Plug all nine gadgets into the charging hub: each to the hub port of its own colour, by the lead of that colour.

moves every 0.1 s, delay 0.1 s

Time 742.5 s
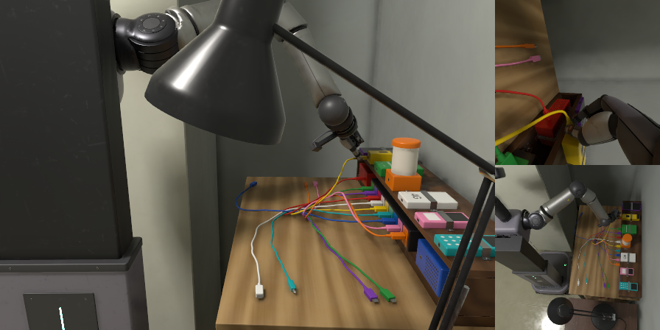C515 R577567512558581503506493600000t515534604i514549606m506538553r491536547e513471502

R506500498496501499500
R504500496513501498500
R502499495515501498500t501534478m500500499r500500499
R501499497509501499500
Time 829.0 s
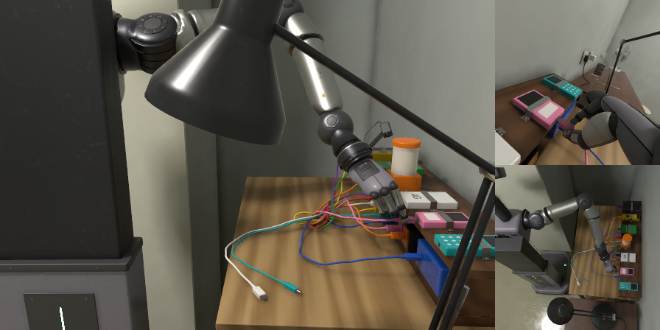C515 R569568414551586493500492400003t514528605i513550605m506538553r492537547e522480487

Rt500511497i501490497
Rt501512496i502489496
Rt502514495i502487495m500500499
Rt503515494i503485494
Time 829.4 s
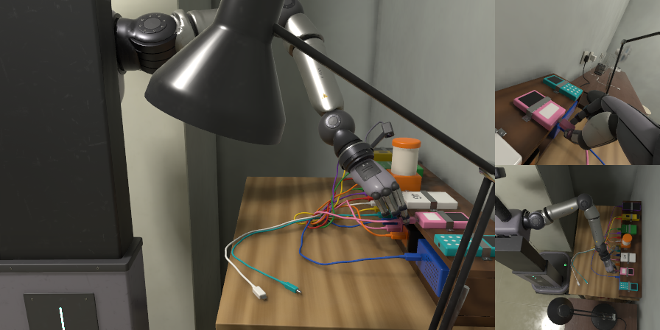C515 R569568414550586493499492400002t512529604i513550605m506538553r492537547e522480486

Rt503517494i503484494
R501499501502500499500t503524489i504477489m500500501
R503499500509500499500t505534481i507468480
R503500499514500499500t505535480i507466478e502481470
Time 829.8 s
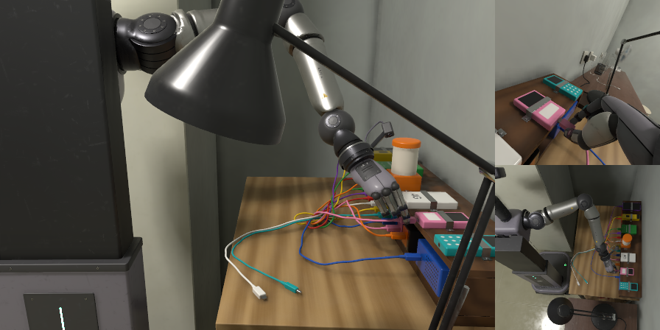C515 R569568414551586494499493400001t513530604i514549605m506538553r492537547e522480486

R504501500507500499500
R504500501496499500500m500500499e500512512
R504499504485499500500t506534480e497528535
R504497506480500501500e494537543
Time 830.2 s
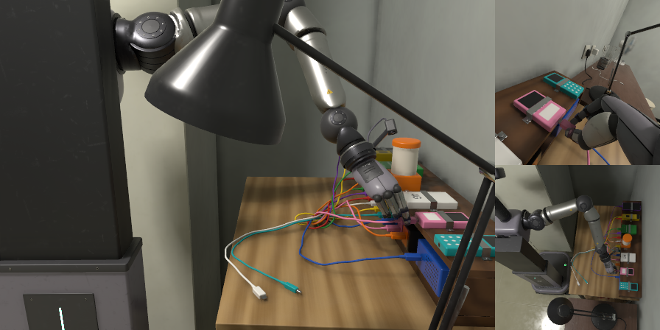C515 R570568414551586498499499400001t511530604i513549605m506538553r492537547e522477482

R502498504487500500500e496524527
R502500502500500500500e500498499
R501502500509499499500e504485479
R501502499
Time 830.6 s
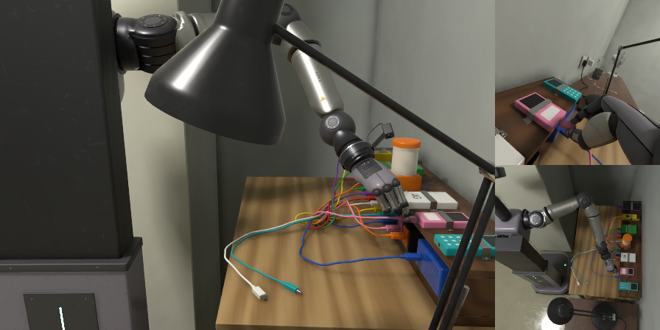C515 R570568414550586488499487401000t512531603i513549605m506538553r492537547e521484491

hold
hold
hold
hold
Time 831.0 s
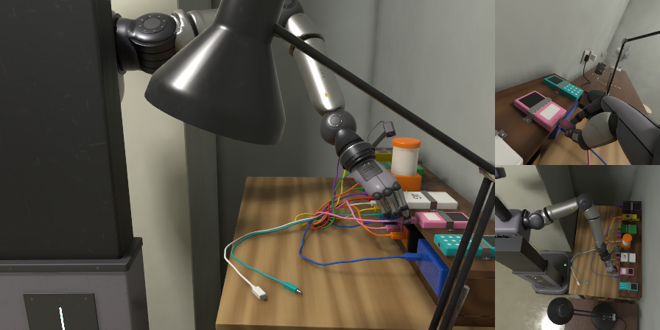C515 R570568414551586494499493400000t512531604i513549605m506538553r492537547e522480486

hold
R503500501507500499500
R504500501513500499500
R504501501508500499500
R504501502497499500500t508534480
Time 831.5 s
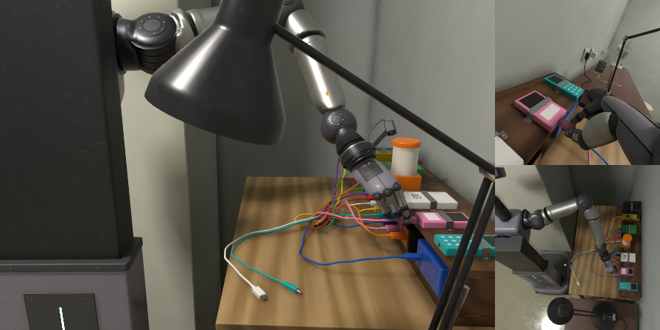C515 R570568414551586498499499400000t512531604i513549605m506538553r492537547e522478483

R505499504486499500500
R505497506481499501500e494536545
R504498505e495528532
R504500502498499500500
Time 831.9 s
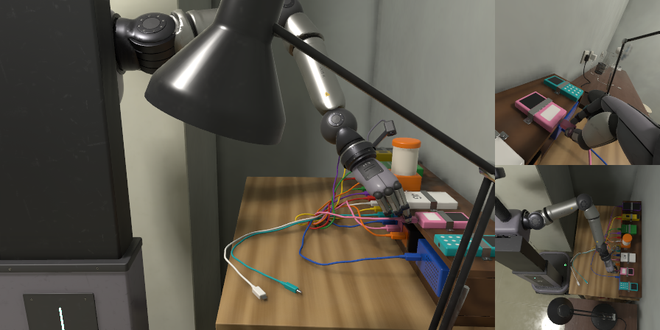C515 R570568414551586492499491400000t513531604i513549605m506538553r492537547e522482488

R503502500507499499500
R503502499509500499500
hold
R503501501
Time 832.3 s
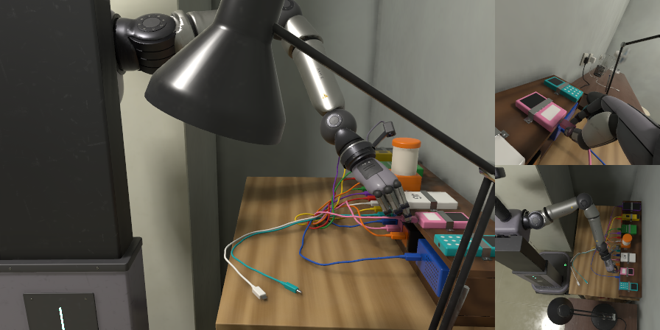C515 R570568414550586492499492400000t514531604i513549605m506538553r492537547e522481487

hold
hold
R504500500506499499500
R504500499512499498500
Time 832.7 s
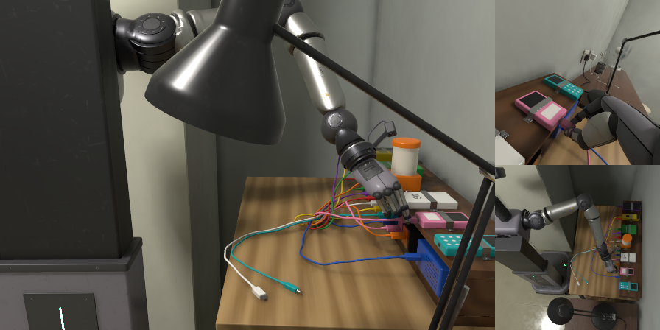C515 R570568414550586494499494400000t514531604i513549605m506538553r492537547e522480486

R504501500508499498500
R505501501498499499500
R505499503487499500500
R505497505481500501500
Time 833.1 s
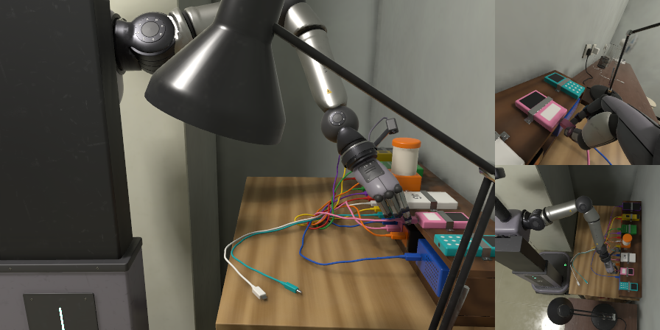C515 R570569414551586501499501400001t513530604i513549605m506538553r492537547e522476480

R504499504485500501500
R503500502497500500500
R502501500507499499500
R502501499509499499500
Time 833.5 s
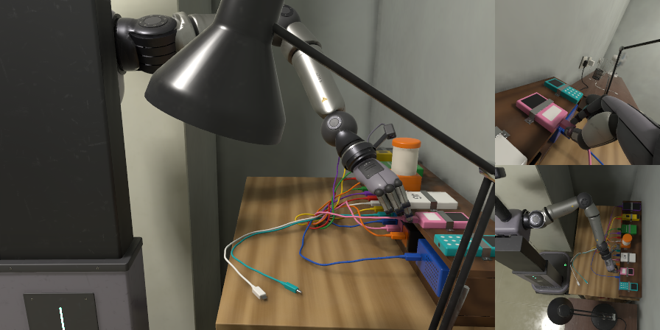C515 R571568414550586487499486401000t514531604i513549605m506538553r492537547e521485491

hold
R502501501
hold
hold
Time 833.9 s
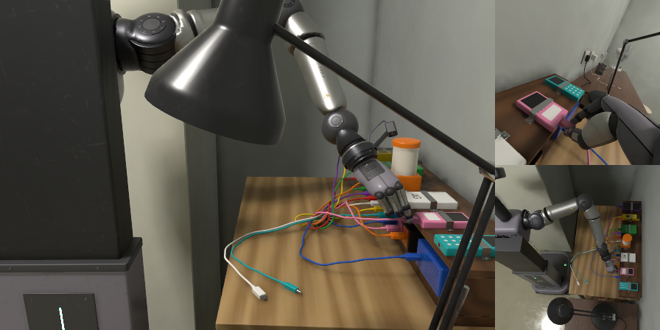C515 R571568414550586494499493400000t514531604i513549605m506538553r492537547e522480485

R500500501
R498500500
R497500500
hold
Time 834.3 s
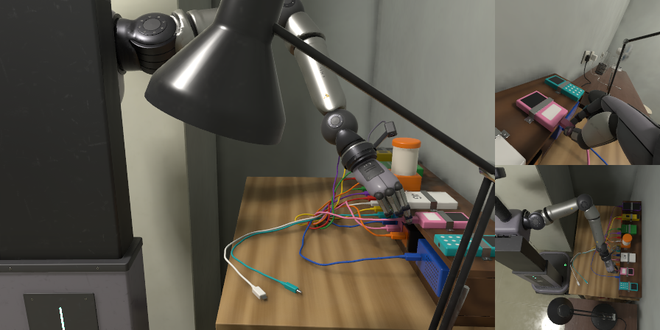C515 R570568414550586494500493400000t515531604i513549605m506538553r492537547e522480485

hold
Rt503528486i506471484
Rt502520491i505478489m500500499r500500499
Rt501515494i503483493
hold
Rt500512496i502487495
R499499501t500505499i501495499
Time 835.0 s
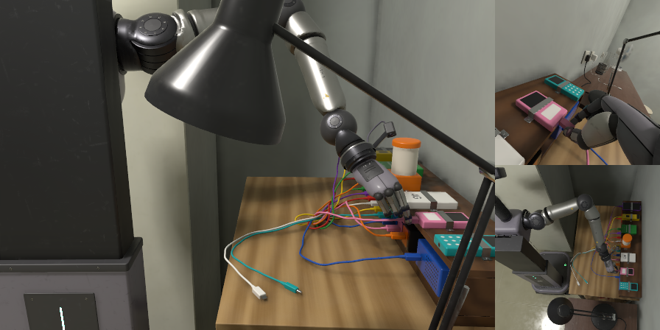C515 R570569414551586494500493400001t515530604i513549605m506538552r492537546e522479485

R500499501t500500499i500501500
Rt501499500i500502500
R499497501t500497500i499503500
R494489501t500496500i499503500
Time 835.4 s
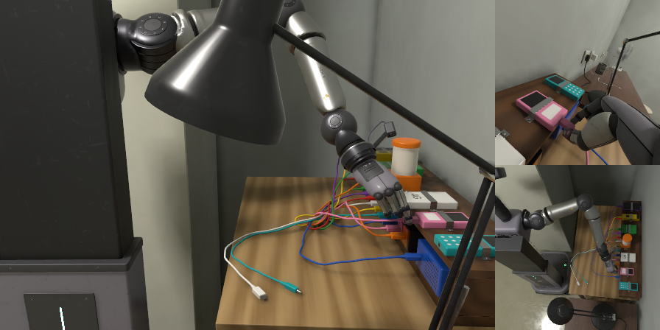C515 R570569414550586494500494400004t515528604i513552606m506538552r492537546e522479485

R488479501500499500500t499495500i500504499m500500503r500499504
R481473500497494504500t498497500i500502499m500497505r500499505
R476474497494487509500i500501500m499499506r500498507
R474481495489478515500m499500505r500498506
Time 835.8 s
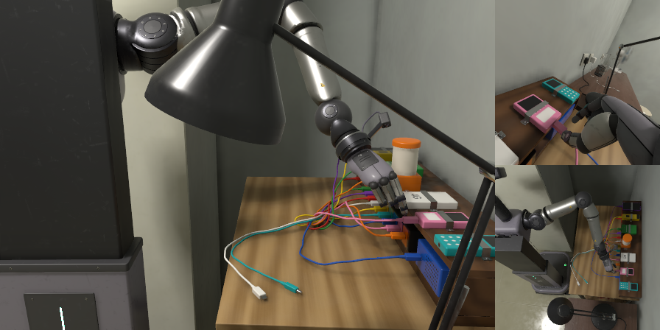C515 R567563414549587495503492400010t514524604i513555605m506536555r492535550e521474485

R473488493486470520500m500500504r500499504
R473493493484465523500m500500504
R473496493483463525500r500500501
R473497494483463525500
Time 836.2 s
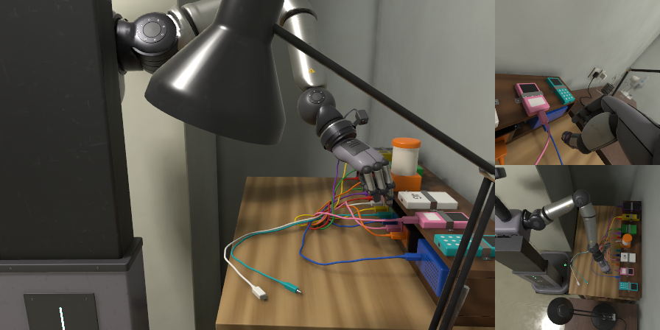C515 R558559412531595494537482409010t513523604i513556606m505536560r492534555e519468484

R472497494482463525500m500500501
R472499494482462523500m500500501
R471501494482461521500
R471505494482459517500
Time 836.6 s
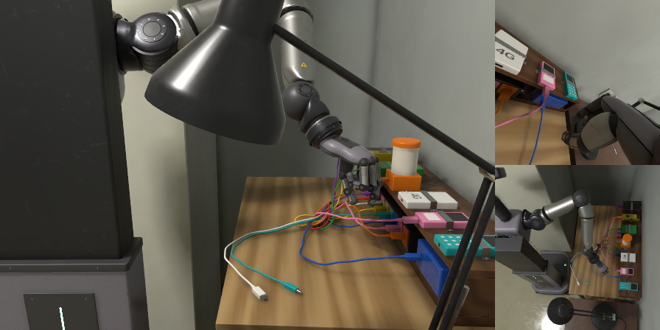C515 R549559410509598483575482436010t513523604i513556606m505536562r492534555e519468483

R471508494481457513500
R471512495482456508500
R470514494482455505500
R470516494483455502500
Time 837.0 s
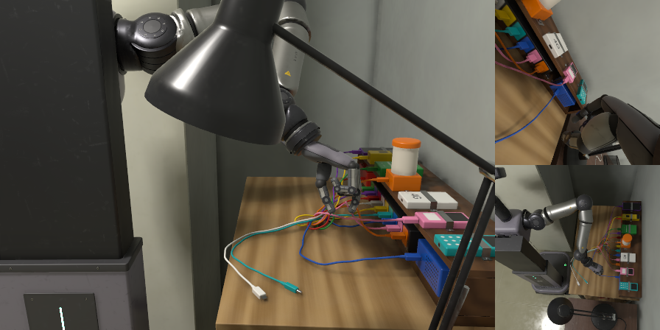C515 R540562407507594466597486482010t513523604i513556606m505536562r492534555e522476482

R470516494484454501500
R470516494484454501500
R471517494485454501500
R471518493485456501500
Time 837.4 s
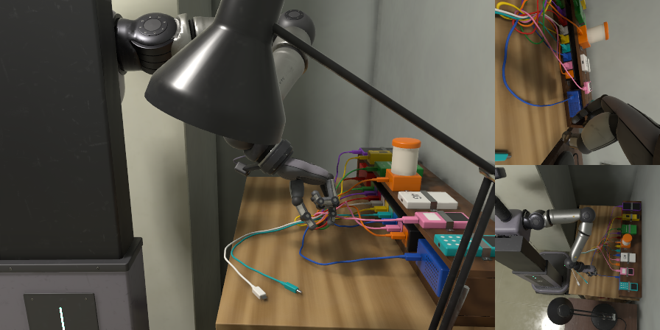C515 R531567405524587457594490533010t513523604i513556606m505536562r492534555e526490471

R471521493486459500500
R473527493490469500500
R476534494493480500500
R480537495
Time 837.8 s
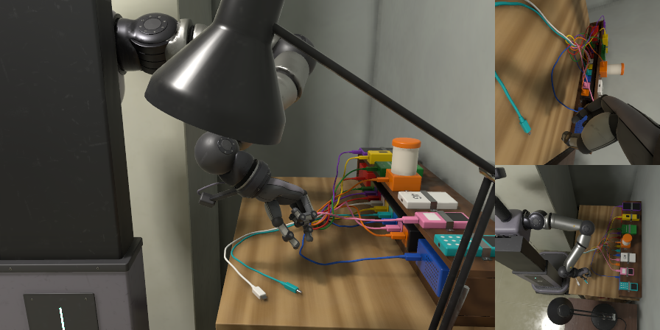C515 R523574402541582459572498570010t513523604i513555606m505536562r492534555e525502458

R483535497
R488525499
hold
hold
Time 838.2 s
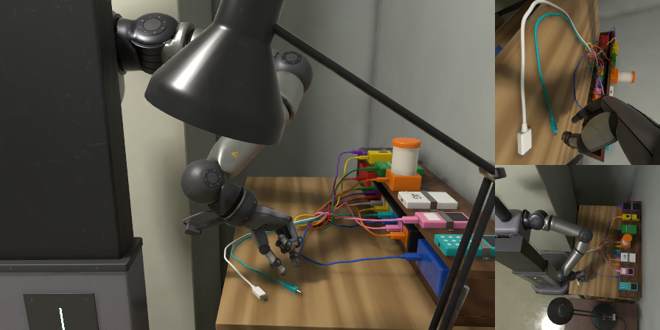C515 R518585401543581460568500574010t513523604i513555606m505536562r492534555e522509451

R499501500500500500500
hold
hold
hold
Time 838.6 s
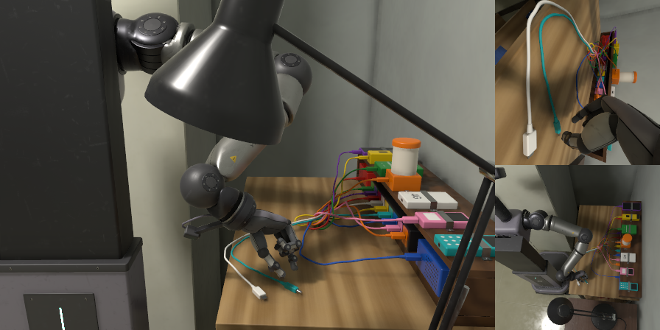C515 R518586401543581460568500574010t513523604i513555606m505536562r492534555e522510450

R499504501500499500500t500503500i501496499
R499511501t500513497i502486496m500500498r500500499
R499516501500498500500t500505499i501494498m500501500r499500500
R499517501500498500500t501514495i502486495m500500498r500500498e496512497
R499513501t499493502i498508503m500500501r500500501
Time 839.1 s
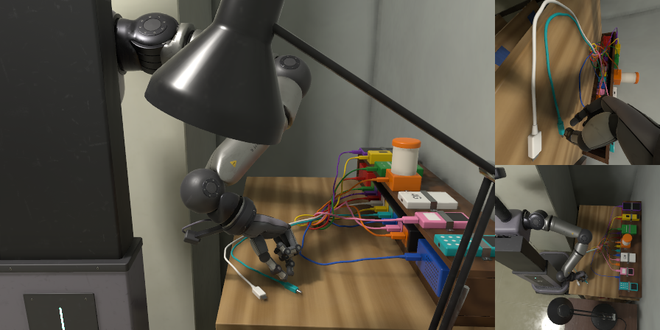C515 R518588401544581461567500574000t513531603i514546603m505536561r492534555e521512449

R499507501i498509503m500500501
Ri498511503
Rt501493502
Rt502496501
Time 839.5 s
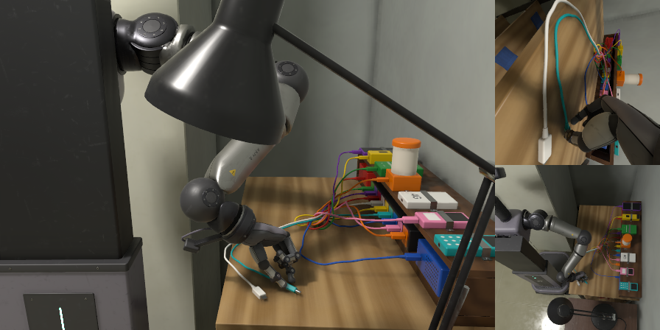C515 R517591401544581461566500575006t511526604i513553605m505537562r492534556e520514448

hold
Rt500501500
hold
hold
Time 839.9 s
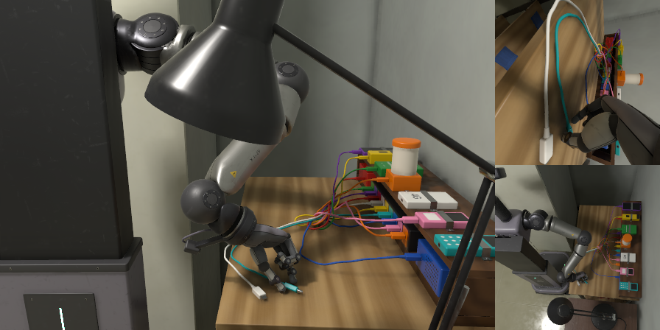C515 R518592401544581461566500575010t513522605i513554605m505537562r492534556e520514448

hold
hold
R499500500500492500500t500507500i501495500
R499502499500486500500
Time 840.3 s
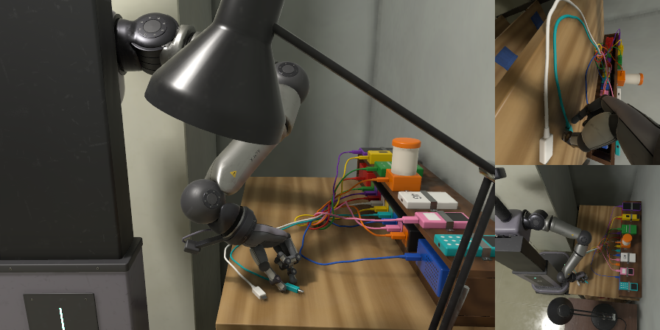C515 R518592401544581461566500575009t513524605i513554605m505537562r492534556e520514448

R499502498500486500500t500507500i501495500
Rt500507500i500494500
Rt501507500i501494500
R500500500t500503499i501492499
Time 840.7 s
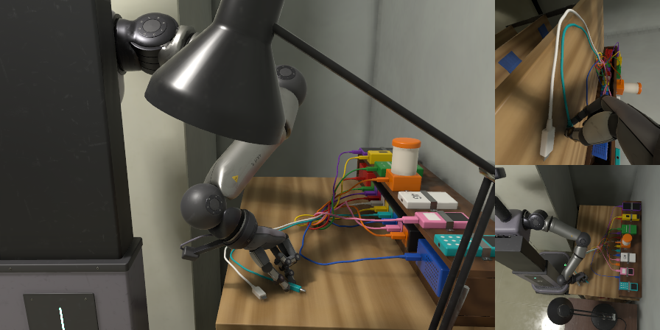C515 R518592401549581468555500583000t512532605i513551607m505537562r492534556e519516446

R502490500t501508497i502491497r500500499
R505479500t502514494i503485494m500500497r500500497
R510466500499498498500t502518493i503484493
R514459501499495496500t501512496i501489496
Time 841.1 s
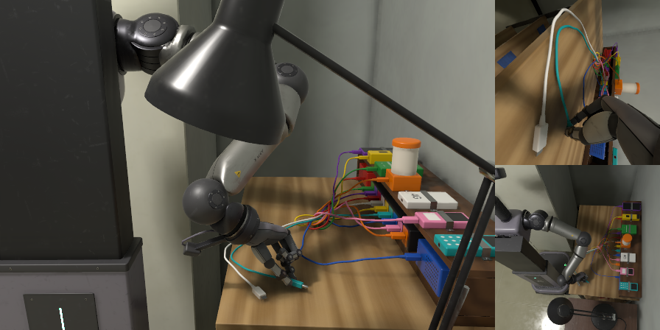C515 R519588401549581468555500584000t512533605i514549606m505537561r492534554e519515447

R525455501498489490500t502510497i501491497m500500497r500500498
R537454501497483486500i501491497r500500498
R549457497497477486500m500500497r500500498
R558462491497473490500m500500497r500500498
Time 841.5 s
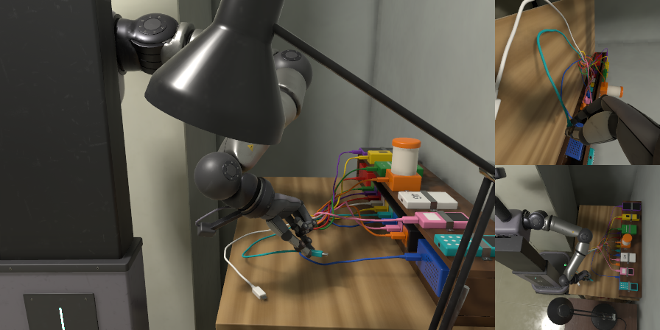C515 R528574401561575473544497590000t512532605i514549606m505537557r492534551e522509449

R564474483498472500500
R566485477499473509500m500500498r500501498
R561494476499478513500t502511496i501490496m500501498
R553499480499483513500t502513496i501488496r500501498
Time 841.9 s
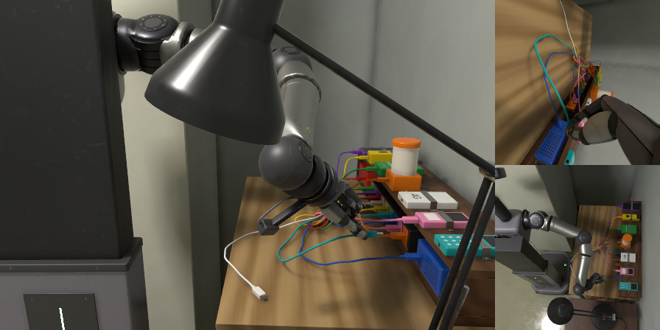C515 R548567395566575491515498599000t512533605i514549606m506537555r492534549e521508446

R543502488498490509500t503514495i502486495
R535503494t503516494i503485494m500500499r500501499
R523503498t503517493i503483493r500501499
Rt503518492i503481492
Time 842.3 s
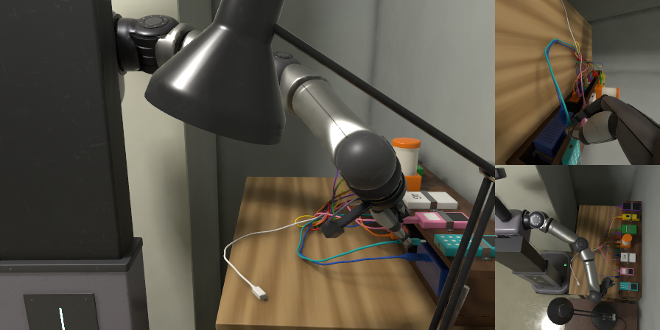C515 R562568391559581498503500600000t513533605i514549606m506538553r492535548e516510436

R504500500t502516494i502484494
Rt502510496i501489496
Rt502508497i499490496
Ri501490497
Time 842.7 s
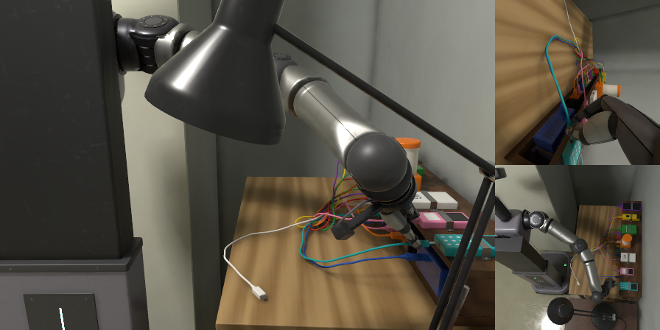C515 R565568391559581498503500600000t512533605i513549606m506538553r492536547e515510434

hold
R499499500500502500500t502510497m500500501
R499499499500504499500
R499499499500504499500
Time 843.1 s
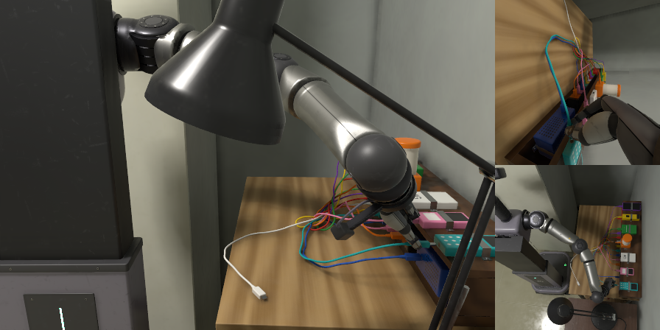C515 R565568390559581497504500600000t513533605i513549606m506538553r492536547e515510434

R500499500
R502499500
R504499500500501500500
R505499500
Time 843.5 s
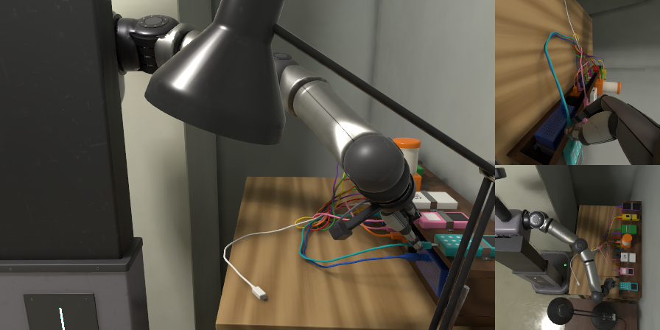C515 R565568390559580496507500600000t513533605i513550606m506538553r492536547e515510434

R505499501
hold
Rt500511496i502488496
Rt499512496i502487495
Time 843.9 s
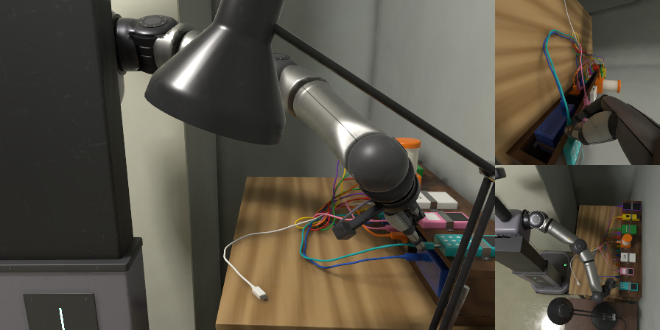C515 R566568390559581495508500600000t514533605i513550606m506538554r492536547e514510433

Rt499514495i503485494m500500499
Rt499516494i503483493
Rt500518493i503482493
Ri503482492
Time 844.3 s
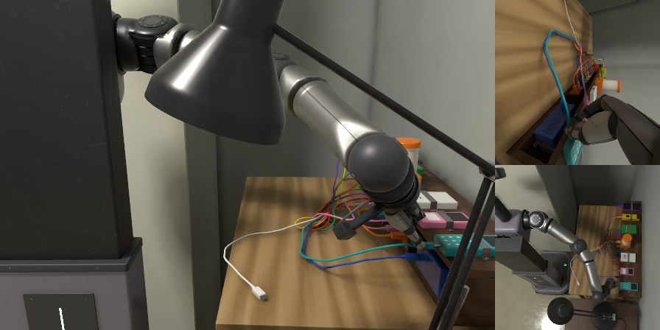C515 R566568390559581495508500600000t514533605i513549606m506538553r492536547e514510433

R500499501t499517493i503483493
R497499501t499516494
R495499502t499515494i503484494
R493500502
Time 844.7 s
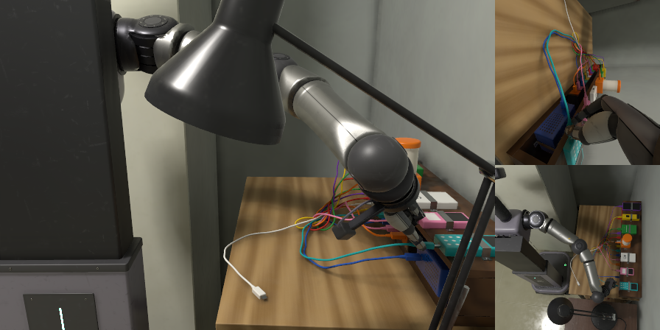C515 R566568390559581495508500600000t513533605i513549606m506538553r492536547e514510433

Rt500513495i502487495
Rt501508497i501491497
R497498501t502507498i501492497m500500501r500500501
Rm500500502
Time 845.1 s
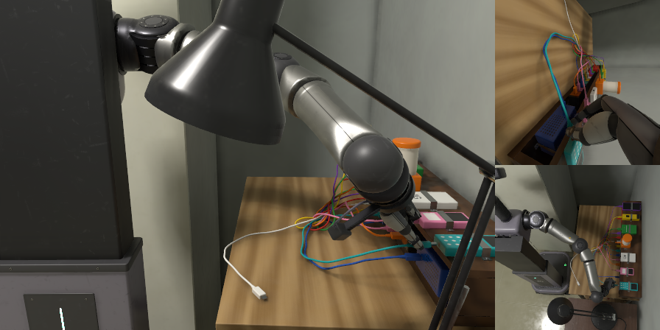C515 R565568390559580495508500600000t511533605i513549606m506538553r492536547e515510434

Ri501492498
Rr500499501
R499499501500500501500t502509497i501491497
R500499502500501502500t502509497
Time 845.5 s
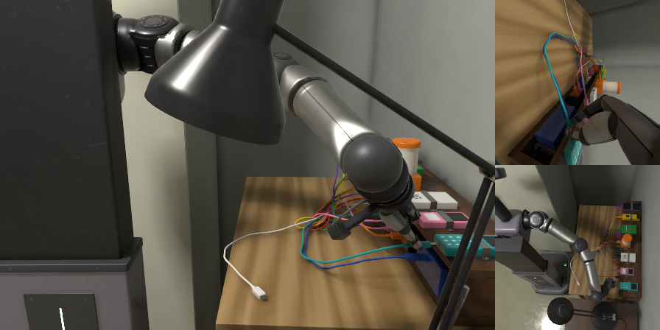C515 R565568390559581495508500600000t512532605i513550606m506538554r492535548e515510434

R501500503500502504500t502510497i502490497
R503499503m500500499r500501499
R504499503
R505499502
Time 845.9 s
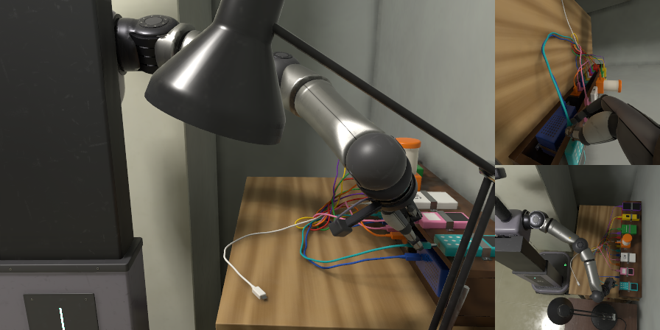C515 R565568390556582495509500600000t512533605i514549606m506538554r492536548e515510435

R505499501
hold
hold
Rt501511496i501488496
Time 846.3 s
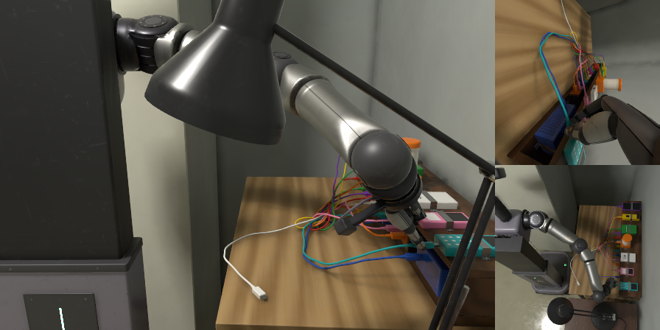C515 R567568390556583494509500600000t513533605i514549606m506538554r492536548e515510434

Rt501513495i502487495m500500499
Rt501514495i502485494r500500499
Rt501516494i502483493
R502500500502500500500t503526487i504473486m500500501r499500500
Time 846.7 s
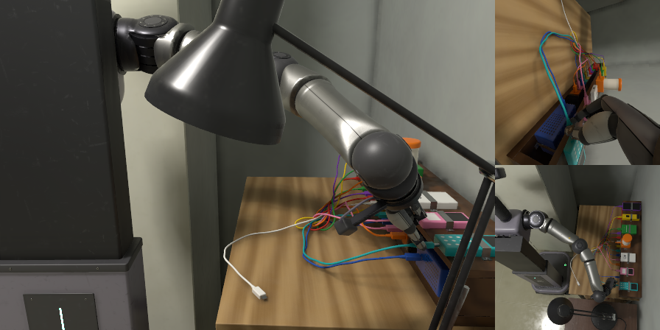C515 R567568390556583494509500600000t513533605i515549606m506538553r492536547e515510434

R503500499506500500500t505536478i507465477r500500501
R505500500499500500500t505537477i508464476
R506500502484500500500m500500499r501500500
R507500505469500501500r500500499
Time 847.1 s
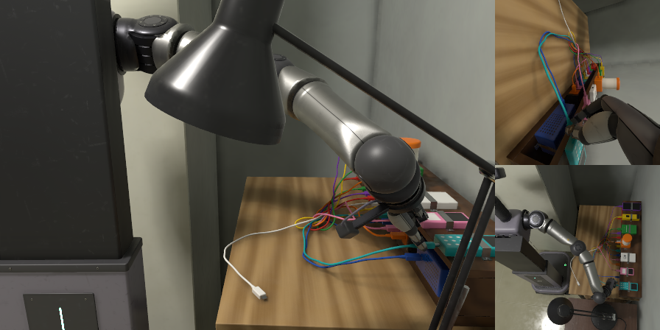C515 R567569390555583496510499600000t513534604i514549606m506538554r491536548e513511431

R508501508460500502500
R507499506473500501500
R506498501499500500500
R506499496520500499500
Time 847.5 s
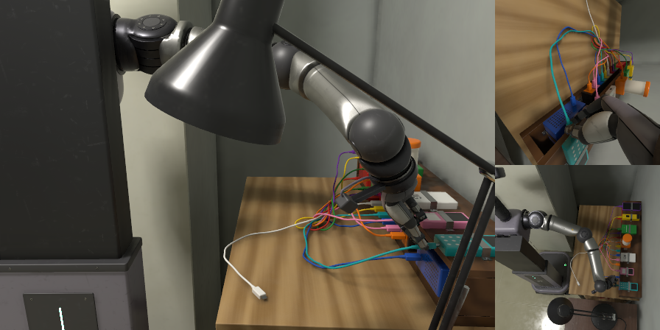C515 R568569391554578469510531594000t515534604i514549606m506538553r491536547e522505448

R505499494531500498500
R505499495531499497500
R505499498515499498500
R506499502495500499500
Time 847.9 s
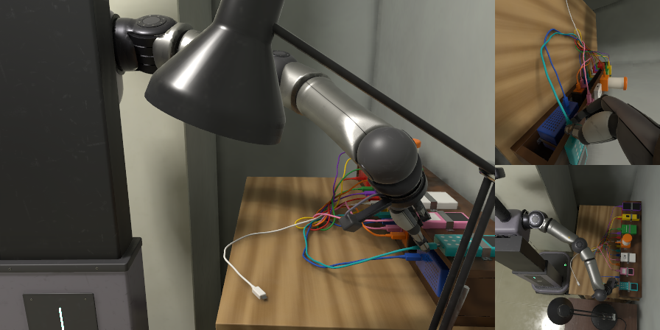C515 R568569389555583493509503600000t515534604i514549606m506538553r491536547e515510435

R507499506477500500500
R507500508465500501500t503535478
R507500507470500501500t504535477
R506499502492500500500
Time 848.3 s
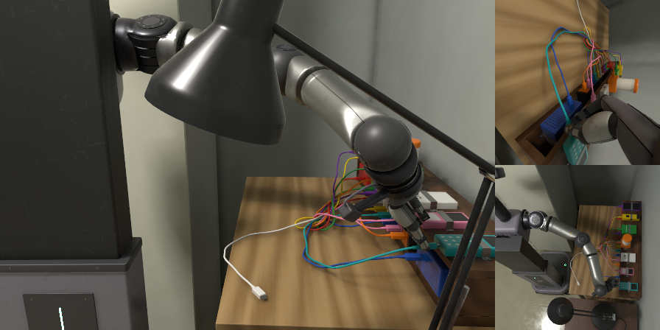C515 R568569390554580475509524597000t515534604i514549606m506538553r491536547e519507442

R505499498515500499500
R502499496528500498500
R500498496528500498500
R500498499520500498500
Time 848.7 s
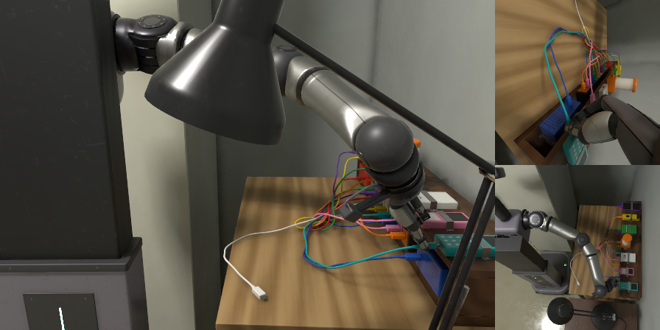C515 R568569390554582484509513599000t516535604i514550606m506538553r491536547e519507441

Rt503534478
hold
R502498502
hold
